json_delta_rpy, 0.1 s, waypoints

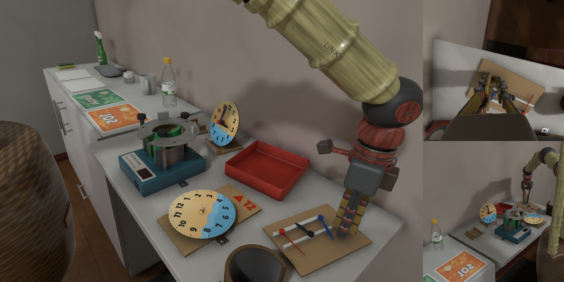R 777 -220 33, 1 0 -100, -80 -60 0, 12. Camera 389 -516 452, 25 84 -49, 96 -27 2

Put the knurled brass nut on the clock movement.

{"arm": {"position": {"x": -1.7, "y": 0.3, "z": 0.0}, "rotation": {"roll": 0.1, "pitch": 0.4, "yaw": -0.2}, "grip": 0.22}}
